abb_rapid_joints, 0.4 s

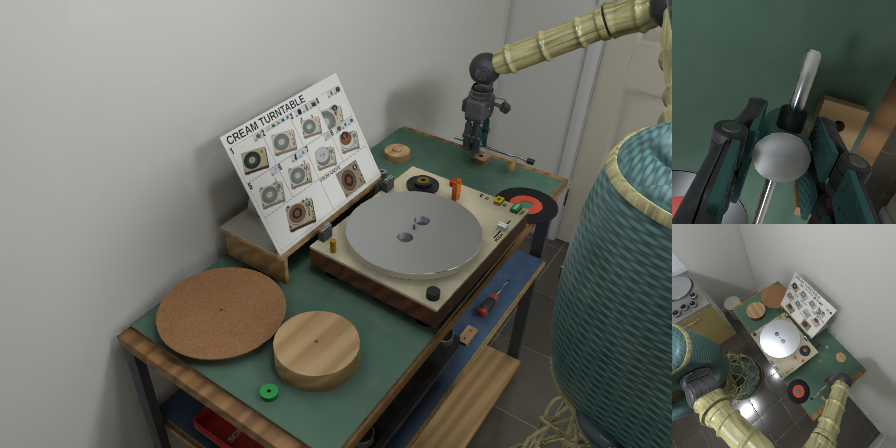R joints 140 62 13 96 -70 -59 14, 675 -621 104, 0 0 -100, 0 -100 0, 36. Torso joints 719. Base. Camera 0 925 1042, 49 -63 -60, -80 -61 -1
MoveAbsJ [139.6,62.2,13.4,96.3,-69.9,-59.2,13.8], vmax, fine, tool0;
g_MoveTo 35.7;
Set_torso [719.1];
Set_base [0.0,0.0,0.0];

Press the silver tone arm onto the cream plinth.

MoveAbsJ [140.8,55.4,16.4,104.8,-68.5,-58.7,25.8], vmax, fine, tool0;
g_MoveTo 0.0;
